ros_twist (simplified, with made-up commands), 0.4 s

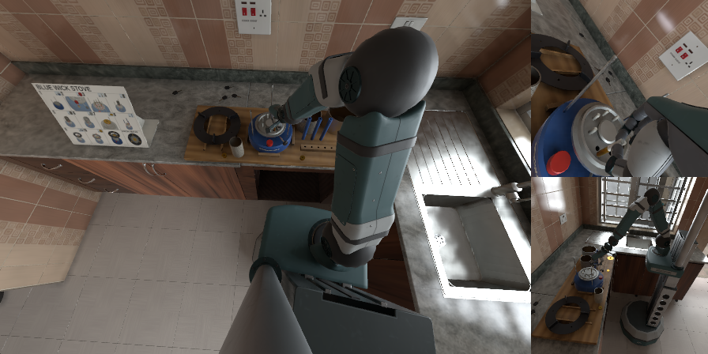R 519 248 192, 8 -3 -100, 85 53 5, 0, tips 17 35 106, 19 54 108, 6 44 68. Base. Head 12 67. Camera -2 185 831, 38 8 -92, 20 -98 0

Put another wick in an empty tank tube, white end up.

twist: {linear: {x: 0.040, y: 0.009, z: -0.050}, angular: {x: -0.01, y: -0.01, z: -0.01}}
gripper: {position: 0.000}
thumb: {thumb_x: 0.000, thumb_y: 0.000, thumb_z: 0.000}
index: {index_x: 0.000, index_y: 0.000, index_z: 0.000}
middle: {middle_x: 0.000, middle_y: 0.000, middle_z: 0.000}
cmd_vel: {linear: {x: 0.000, y: 0.000}, angular: {z: 0.000}}
head: {pan: 0.00, tilt: 0.00}
